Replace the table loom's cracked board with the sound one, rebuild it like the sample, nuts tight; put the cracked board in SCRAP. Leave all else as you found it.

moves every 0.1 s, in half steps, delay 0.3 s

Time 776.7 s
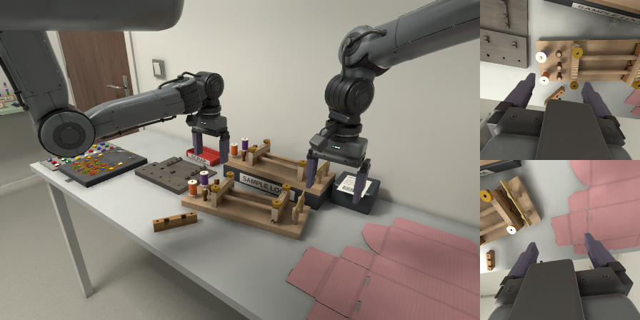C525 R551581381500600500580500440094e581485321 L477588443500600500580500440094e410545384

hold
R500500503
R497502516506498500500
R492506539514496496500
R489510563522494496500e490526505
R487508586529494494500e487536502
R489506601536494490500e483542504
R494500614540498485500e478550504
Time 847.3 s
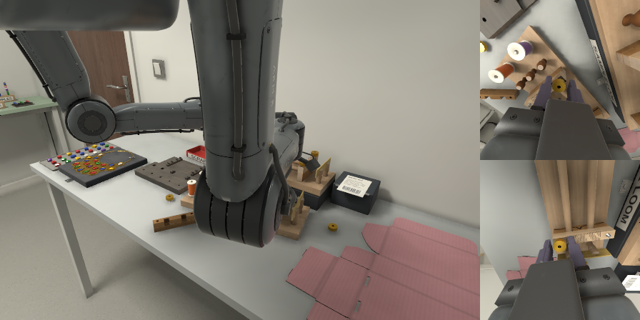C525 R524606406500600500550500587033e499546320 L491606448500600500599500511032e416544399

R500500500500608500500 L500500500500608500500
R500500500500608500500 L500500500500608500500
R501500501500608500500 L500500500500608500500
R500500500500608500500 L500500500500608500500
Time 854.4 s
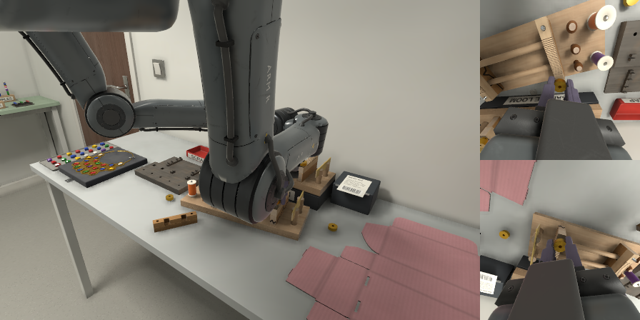C525 R524604406500600500400500496023e500545331 L491604448500600500438500578023e427541400

R503486500500534500500 L497488500500524500500
R508482497500558500500 L487484502500544500500
R520484493500580500500 L472482501500560500500
R532490489500592500500 L446488500500568500500
R539496487500596500500 L424498501500572500500
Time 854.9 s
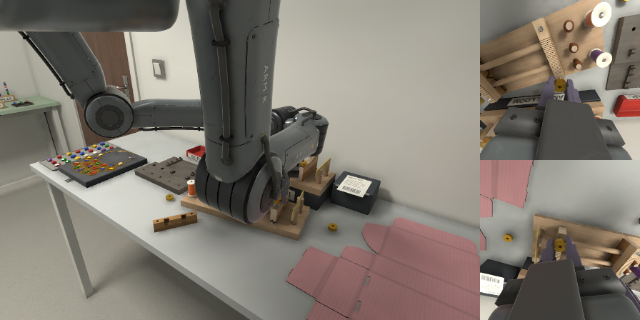C525 R524602406500600500400500509023e498545331 L491603448500600500445500584023e426541401

R543500485501596499500 L412502501500572500500
R545500487501596499500 L412500501500570500500
R545500487500596500500 L415500501500570500500
R542500487499596499500 L414500503500572500500
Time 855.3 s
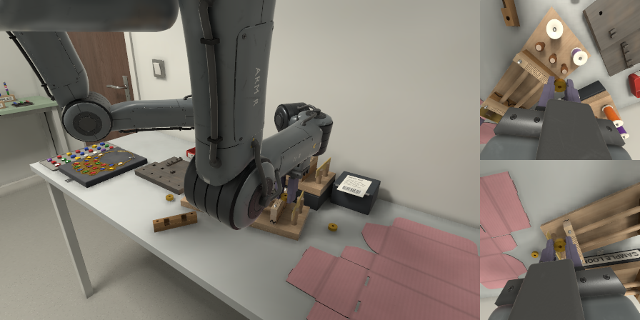C525 R531600404500600500427500569023e496545328 L480600449500600500492500600023e411544402

R543500485499596499500 L414502503500572500500
R543500485501596499500 L414502503499570501500
R543500485501596499500 L415500501500570500500
R543500488500596500500 L415502501500572500500
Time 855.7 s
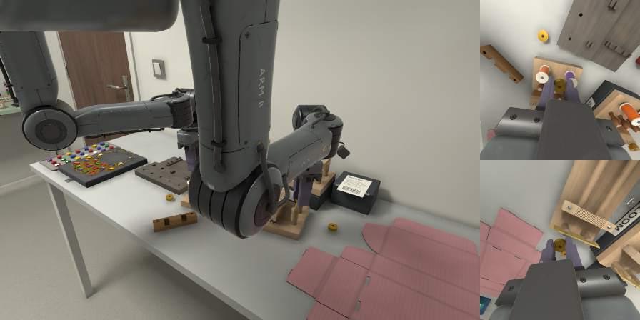C525 R540600401500600500493500600023e498546325 L461600449501600500545499589023e395546393

R542502487500596500500 L422510502501574501500
R540506488499596499500 L435522503501578501500
R533520490499596499500 L456542501500580500500
R527536492500596500500 L479562500500580500500
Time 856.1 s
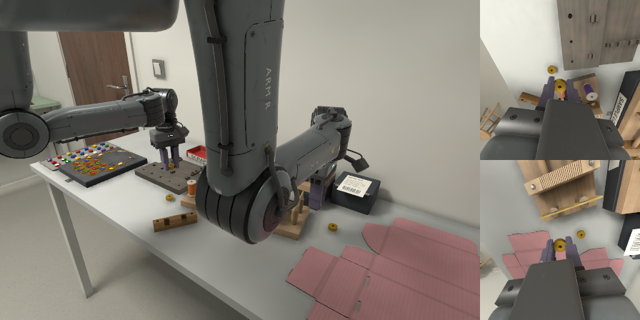C525 R550600397500600500562500578023e500546323 L442600450501600500585499553023e387545380

R515560495501596499500 L494572500501578501500
R506580500501592499500 L499574501501574501500
R500582500500574500500 L499564501500550500500
R500572500500550500500 L500548500501522499500
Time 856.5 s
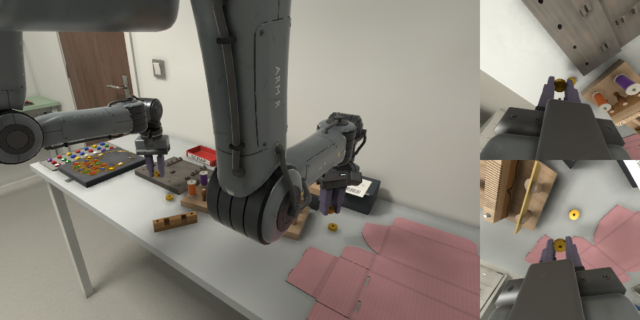C525 R557605395500600500599500515023e503546322 L431609450501600500600499495023e390544371

R500550500500524497500e494496522 L503530500501508499500e498500509
R500526500501506499513e495498514 L501518499500502500513
R499510501500500500500 L499508501
hold
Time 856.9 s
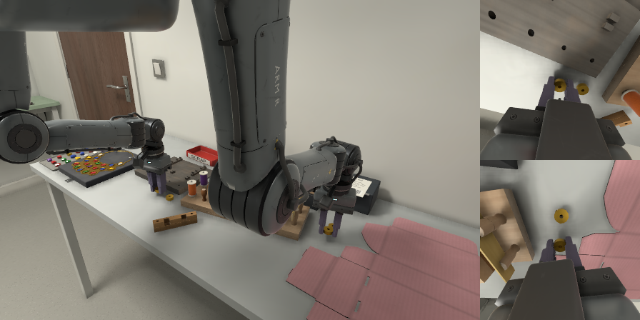C525 R558622395500600500592500460023e503545326 L431623451500600500591500458023e392544372

R501500499
hold
hold
hold
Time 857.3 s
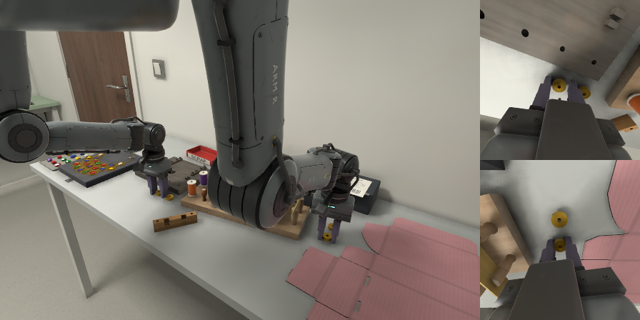C525 R558626395500600500590500457023e503545328 L431626450500600500590500457036e391544373

hold
R500490500 L500486500
R500478500 L500466500
R500460500 L500440500
R500444500 L500420500
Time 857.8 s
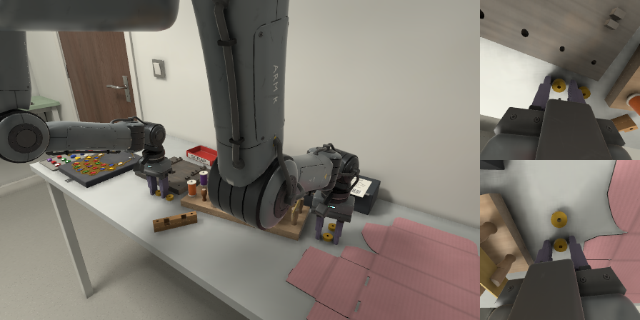C525 R558626395500600500590499457036e503545328 L431626450500600500590500457036e391544373

R499432501 L504410498
R499426501 L514410496500500500496
R492426506 L545438489
R481434515500500500496 L577470484
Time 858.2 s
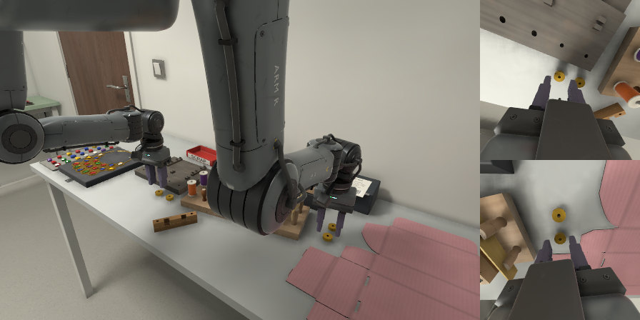C525 R558617394501600500590499457036e503545325 L431614450500600500590500457036e390544371

R462460530 L594490480
R445484542 L597498480
R437498548 L595502478
R437502548 L598500478
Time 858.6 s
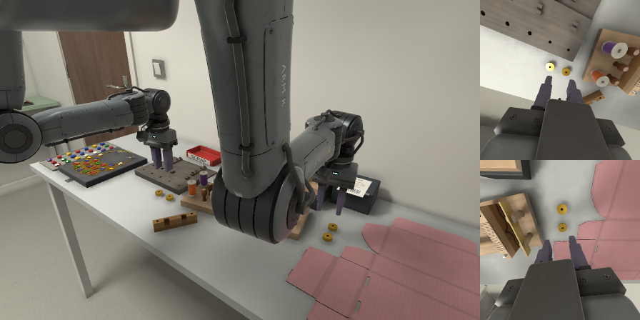C525 R556601396501600500590499457036e505545322 L441600448500600501590500457032e388544374

R437502548 L598500478499500499500
R439502547 L597500480
R443504542 L594500480
R451506536 L585502480
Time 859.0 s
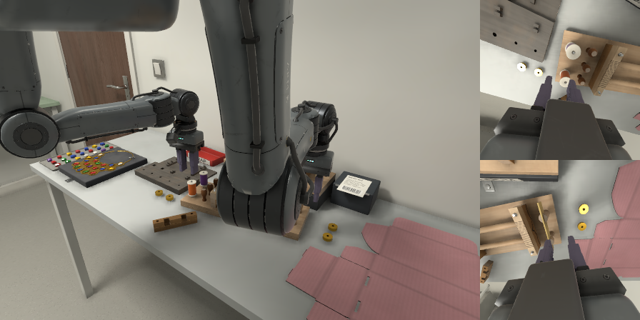C525 R543600406501600500590499457032e505545325 L462600443500600501590501457032e393546385

R469512523 L557512485
R486518509 L528520493
L508516497
hold
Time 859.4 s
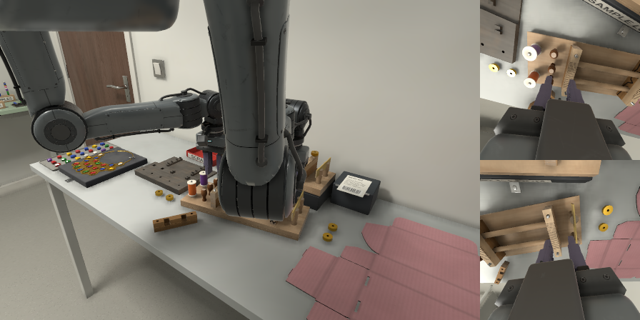C525 R531600416501600500590499457032e505544330 L483600438500600500590500457032e404546392

hold
hold
hold
hold
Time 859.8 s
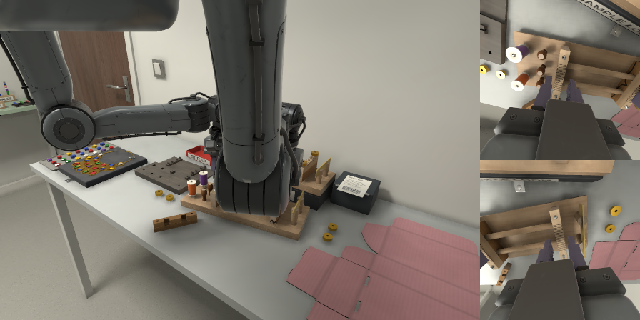C525 R529603417501600500590499457032e504544331 L486603437500600500590500457032e407545393

hold
R500512500 L499510499
R499524499 L499522499
R499530499 L497530500
R500530500 L499532501
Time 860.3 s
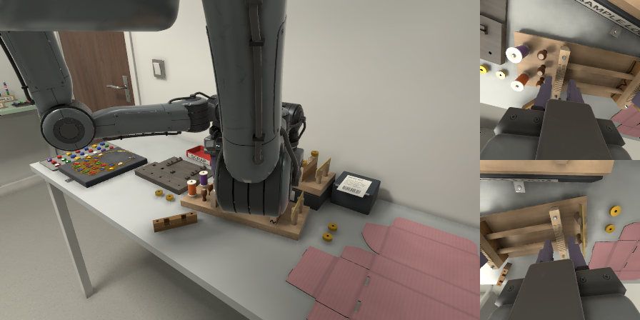C525 R529603417501600500590499457032e503544331 L486603437500600500590500457032e407546393

R500528500 L500528500
R500524500 L500522500
R500514500 L500512500
R500504500501502501500
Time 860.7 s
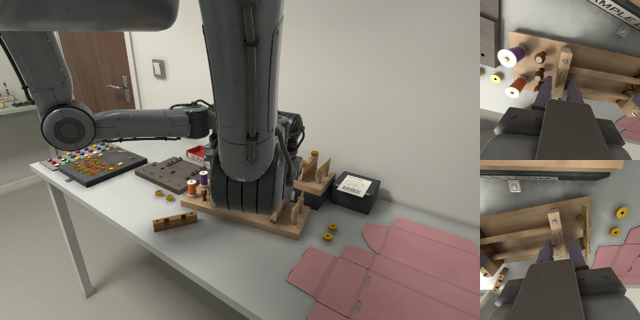C525 R529609417501600500590499457032e502544332 L486610437500600500590500457032e408546393

L500500500
R500500500500500500468 L500500500500500500468
hold
hold
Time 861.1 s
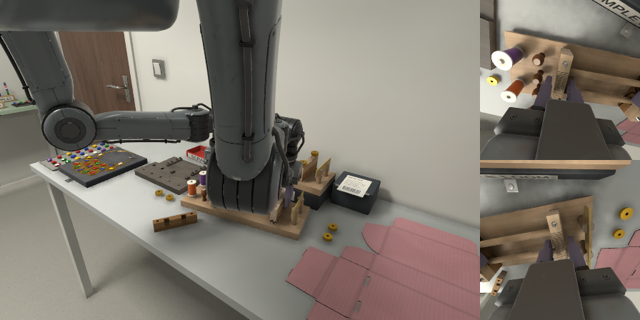C525 R529612417500600500590500457032e501544332 L486612437500600500590500457032e408545393

hold
hold
hold
hold
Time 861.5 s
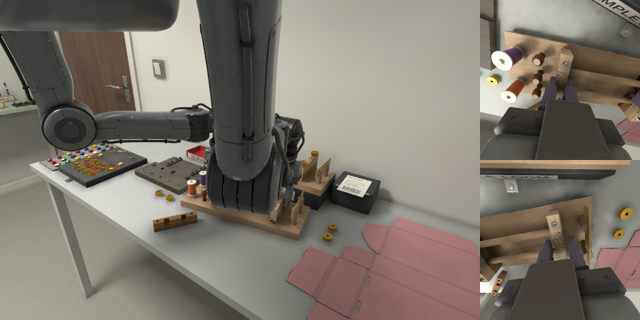C525 R529612417500600500590500457031e501544333 L486612437500600500590500457017e408545393

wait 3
R500486500 L500488500
R500474500 L500476500
R500468500 L500468500
R500466500 L500464500
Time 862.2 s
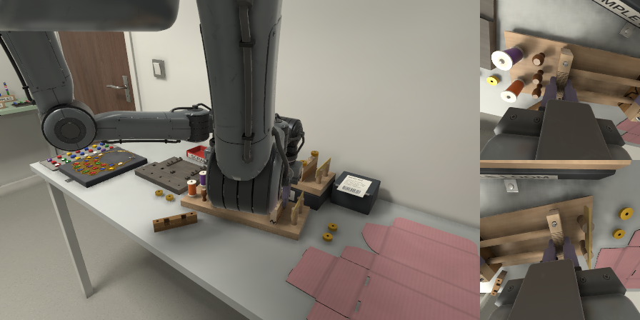C525 R529612417500600500590500457017e501544332 L486612437500600500590500457017e408545393

R500466500 L500466500
R500470500 L500472500
R500482500 L500484500
hold
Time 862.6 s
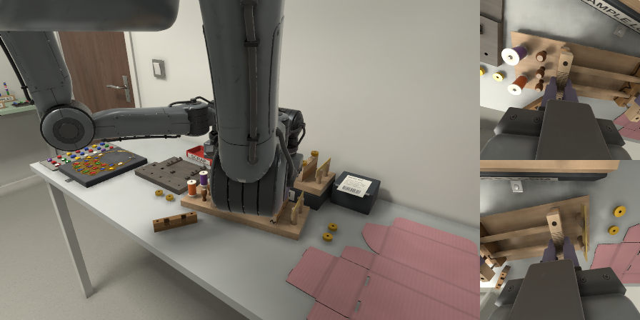C525 R529605417500600500590500457017e502544331 L486605437500600500590500457017e407546393

hold
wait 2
R497500492500490500500 L486498498500510500500
R490500478500476500500 L467498497500524500500
R481502456500458500500 L437502495500542500500
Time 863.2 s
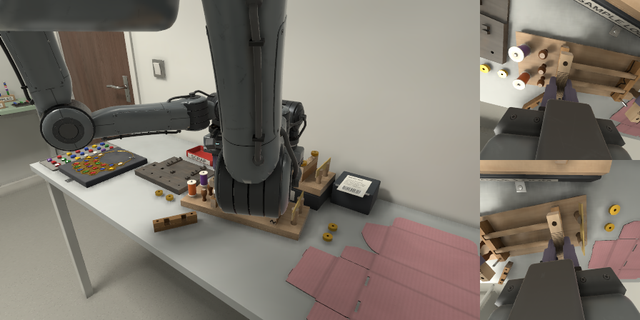C525 R529601417500600500590500457017e503544331 L486601437500600500590500457017e407546393

R476502440500440500500 L416502491500556500500
R471500431500428500500 L403502490500564500500
R471500425500424500500 L402500492501568501500
R469500424499422501500 L402500492501568501500
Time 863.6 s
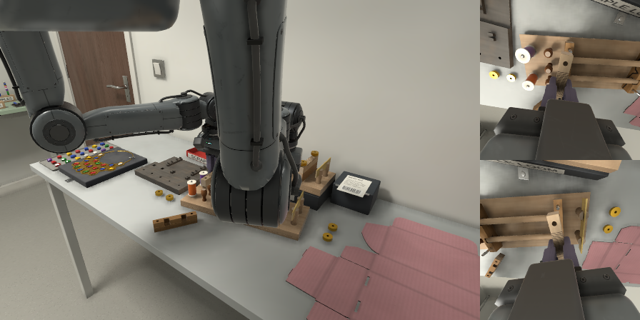C525 R527601412500600500597500474017e502545325 L479601437501600500581500441017e401546389

R469502424497422500500 L402500492500568500500
R468502425499420499500 L402500492499568501500
R472508426500422500500 L402504492500570503500
R479532446500434500500 L409514493501570501500
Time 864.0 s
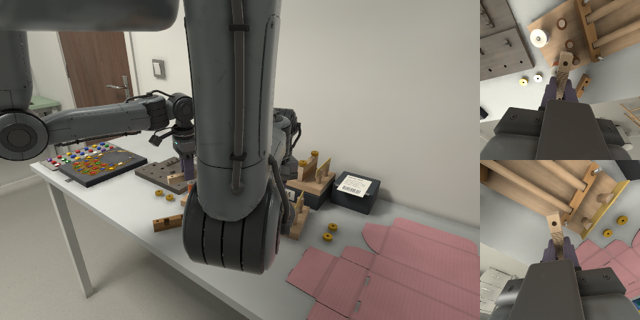C525 R520601396500600500595500531017e496546308 L457601435500600500542500409017e388544376

R486560468500448500500 L420530495500566500500
R495576487500460500500 L455560499500554500500
R500578497499470501500 L486584501500538500500
R501566501500484500500 L497584503500524500500
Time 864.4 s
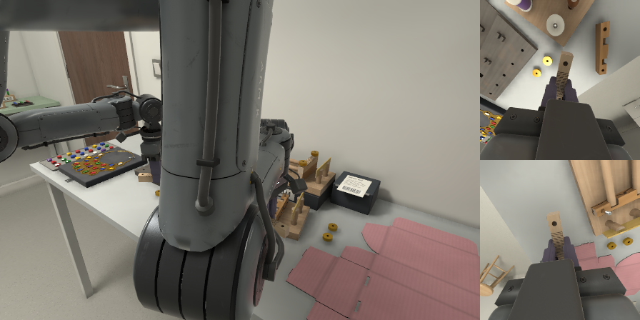C525 R514605381500600500563500577017e492543294 L436603434500600500490500400017e385540362

R500550503501494501500e510502507 L499568501500514500500
R501532499e502500504 L500546497
R500516500500500500515e502500504 L499524499501502499515
R501506501 L500510500
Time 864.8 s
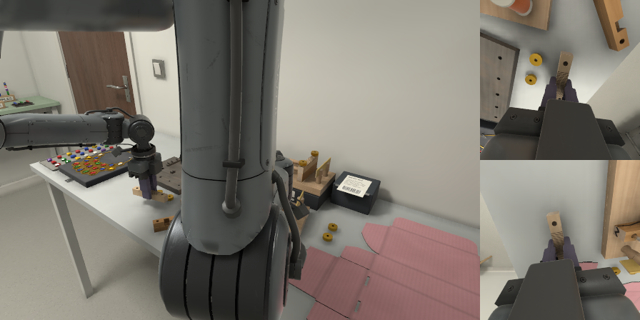C525 R513621379500600499544500590017e497543294 L430618434500600500460500408017e375540369

R500502500
hold
hold
hold
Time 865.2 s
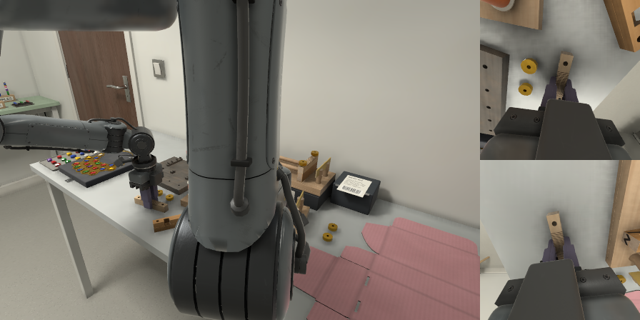C525 R513625379500600500543500590017e498543295 L429625434500600500457500410017e371540374

hold
hold
R500484500 L500486500
R500462500 L501466501
R500434500 L503442500
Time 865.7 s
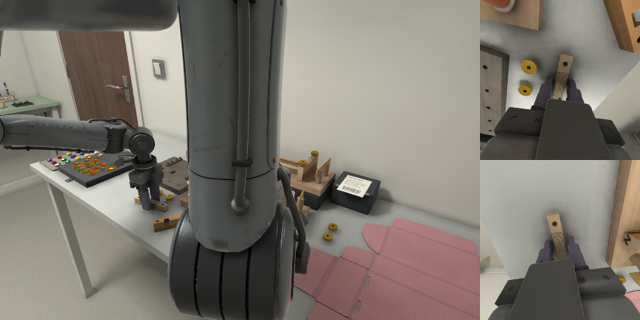C525 R513626379500600500543500590032e498543295 L429625434500600500457500410032e371540374

R500412503 L503420500
R498408517 L502408504500492500500
R498418538 L502412513499478501500
R496452572 L509440532499448501500
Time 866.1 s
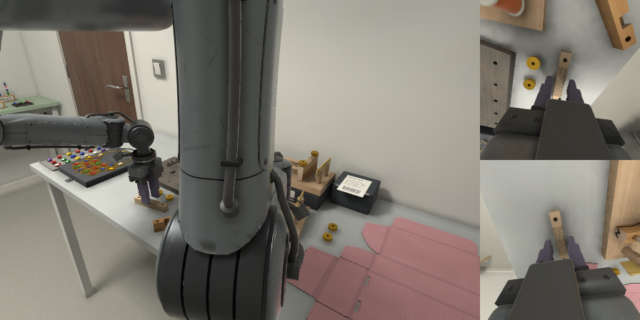C525 R513617379500600500543500590032e495543293 L430618434500600500457501410032e374540369

R495488598 L515468549500422500500
R493504609 L515486557500410500500
R491504608 L518494554499408501500
R491504605 L518498552500410500500
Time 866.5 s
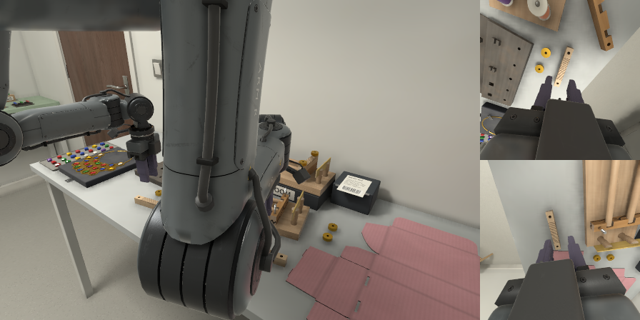C525 R513601387500600500543500590032e492544300 L431601436500600500476500403032e391540359

R491504605 L517498553501412501500
R492504604 L515498552500412500500
R493506597 L515498549500418500500
R496514567 L513500536500438500500
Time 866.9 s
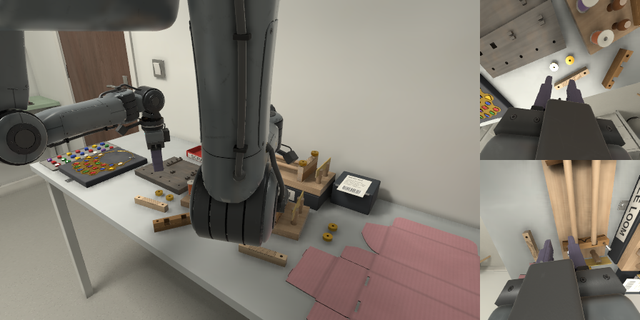C525 R511602411500600499543501590032e498546323 L435599448500600500544500410032e394543368

R497522533 L507500522500462500500
R499516507 L502500507500482500500
hold
R500500500
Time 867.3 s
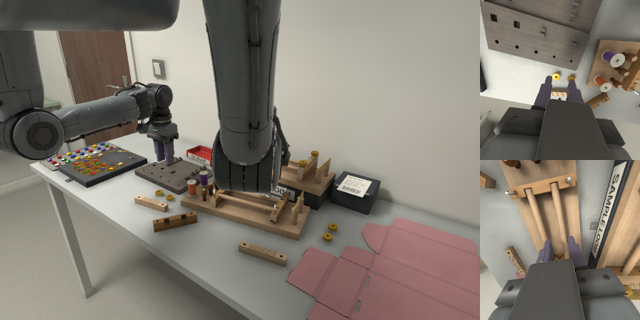C525 R510604432500600499543501590032e502541342 L438598459500600500586500450032e396545379

hold
hold
hold
hold
R501512499
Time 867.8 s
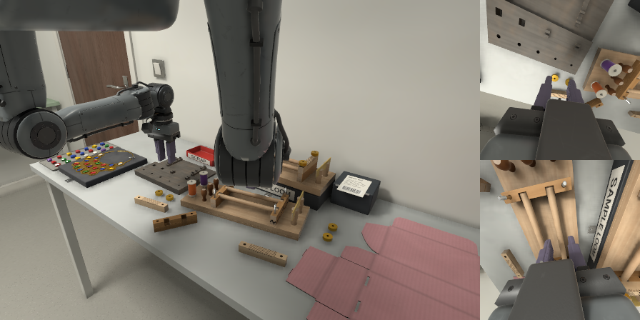C525 R510606432500600500543500590032e502541343 L438598460500600500590500457032e396545380

R501524499
R501532499
R501534499
R501532499
R500524500
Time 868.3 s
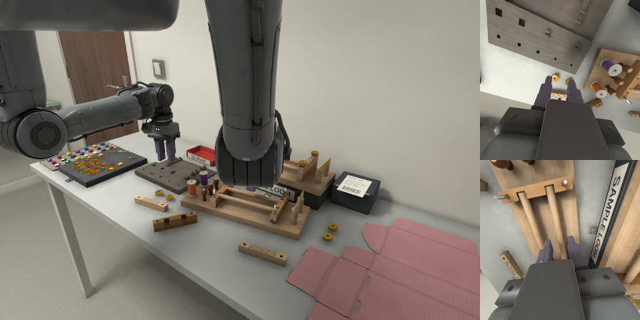C525 R510609432500600500543500590032e503541344 L438598460500600500590500457032e396545380

R500514500
hold
hold
R500500500500500500468
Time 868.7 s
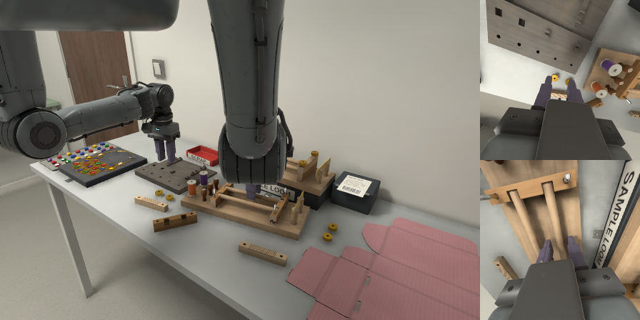C525 R510615432500600499543500590032e504540345 L438598460500600500590500457032e396545380

hold
hold
hold
hold
hold
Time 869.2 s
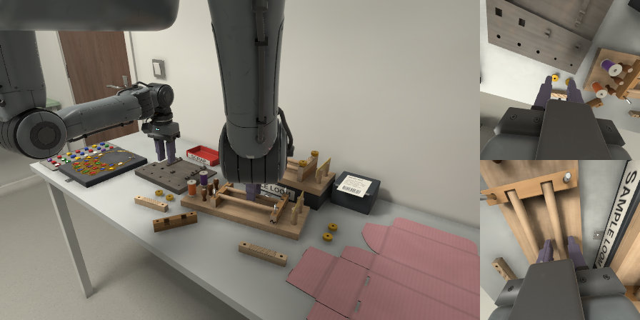C525 R510616432500600500543500590025e504540345 L438598460500600500590500457032e396545380

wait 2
R500484500
R500468500
R500458500
R500452500
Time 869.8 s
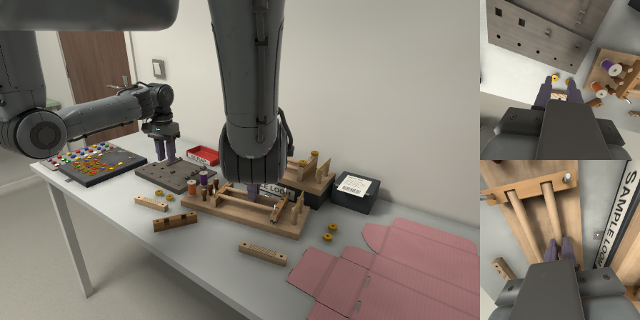C525 R510616432500600500543500590013e504540345 L438598460500600500590500457032e396545380

R500454500
R500464500500500500500
R500482500
hold
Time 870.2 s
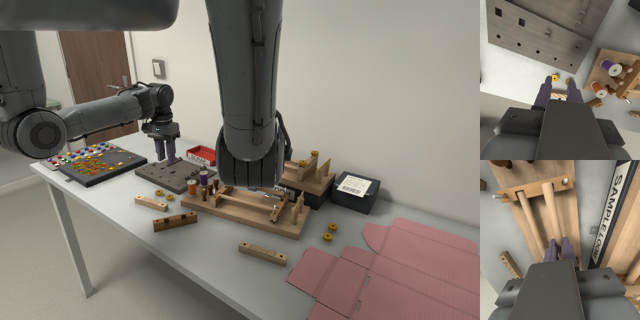C525 R510607432500600500543500590013e503541343 L438598460500600500590500457032e396545380

R500500500
hold
hold
R496500486
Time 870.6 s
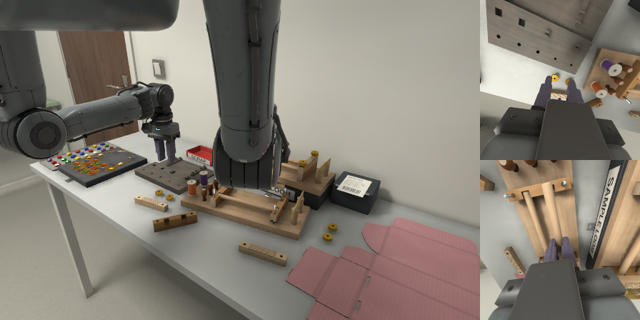C525 R510602432500600500543500590013e502541343 L438598460500600500590500457032e396545380

R494500468
R490500440
R488500418
R486502406
R485504403
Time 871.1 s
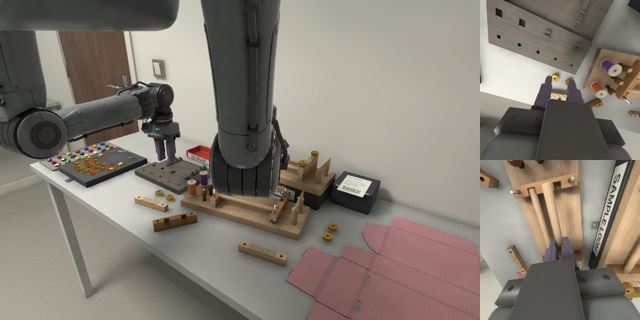C525 R509602427500600500543500590013e501542339 L438598460500600500590500457032e396545380

R486514409
R488530418
R493558451
R496584483
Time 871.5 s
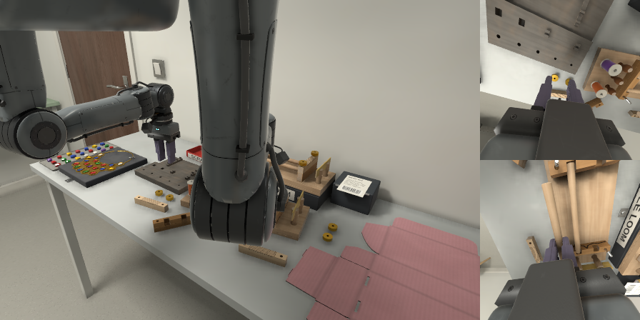C525 R506603407500600500543500590013e497546320 L438598460500600500590500457032e396545380

R501584501
R500568503e510502509
R500544500
R499524499500500500519
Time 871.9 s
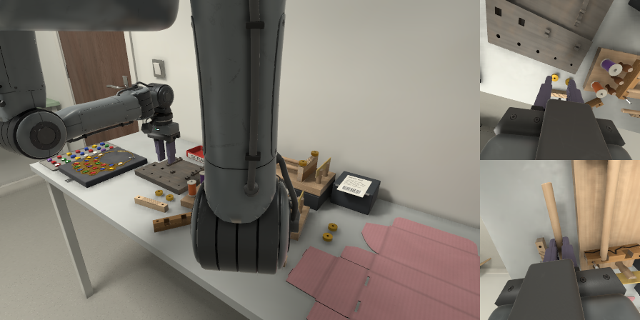C525 R504617398500600500543500590013e499546309 L438598460500600500590500457032e396545380

R501510501
hold
hold
hold
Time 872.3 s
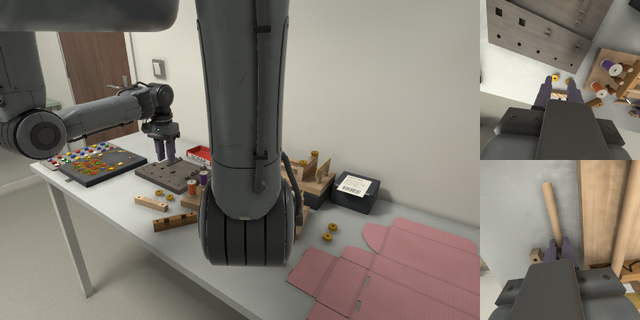C525 R504626398500600500543500590013e501546311 L438598460500600500590500457032e396546380

hold
hold
hold
R500484500
